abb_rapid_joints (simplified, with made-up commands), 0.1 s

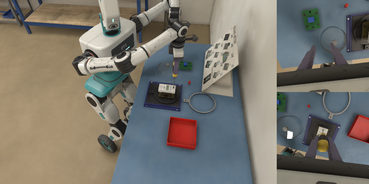R joints 113 -4 -84 60 -72 105 -147, 463 58 234, 1 0 -100, 57 -82 0, 29. L joints 127 67 -99 127 -63 101 -94, 320 270 179, 0 0 -100, 41 -91 0, 50. Torso joints 324. Base. Camera 852 -764 1057, -42 52 -75, 81 59 -5
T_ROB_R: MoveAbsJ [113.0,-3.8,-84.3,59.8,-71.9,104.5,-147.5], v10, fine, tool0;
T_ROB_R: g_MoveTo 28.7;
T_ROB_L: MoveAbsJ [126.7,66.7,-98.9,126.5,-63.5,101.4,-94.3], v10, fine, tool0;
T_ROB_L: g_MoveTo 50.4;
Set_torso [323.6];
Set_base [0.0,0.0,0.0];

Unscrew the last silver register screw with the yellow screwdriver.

T_ROB_R: MoveAbsJ [112.6,-3.7,-84.3,59.9,-71.9,104.2,-147.9], v20, fine, tool0;
T_ROB_R: g_MoveTo 0.0;
T_ROB_L: MoveAbsJ [126.7,66.7,-98.9,126.4,-63.5,101.4,-94.4], v10, fine, tool0;
